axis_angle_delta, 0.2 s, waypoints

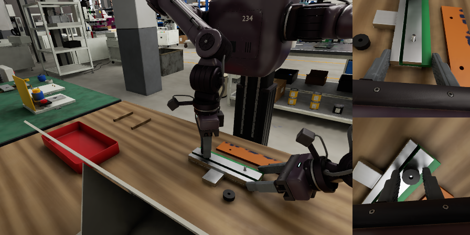R 468 87 891, 0 0 -100, -73 -69 0, 35. L 470 243 870, 0 -85 -53, -100 0 0, 63. Base. Camera 894 366 1240, -67 -60 -43, -65 76 -5

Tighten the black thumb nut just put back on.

right position: 0.1 0.0 -0.1; rotation: 0.00 0.00 1.00 27.1
left position: 0.0 0.0 0.0; rotation: -0.36 -0.38 -0.85 0.1; gripper: 4.8
